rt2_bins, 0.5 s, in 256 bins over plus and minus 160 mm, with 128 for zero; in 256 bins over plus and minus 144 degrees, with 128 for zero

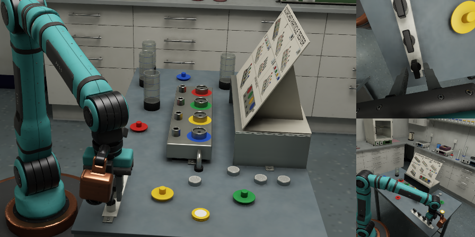R 626 -223 49, 0 0 -100, 85 53 0, 34. Base. Camera 1331 -956 753, -51 74 -44, 81 58 2

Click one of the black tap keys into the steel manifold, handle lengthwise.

0 128 128 128 128 128 128 255 128 128 128
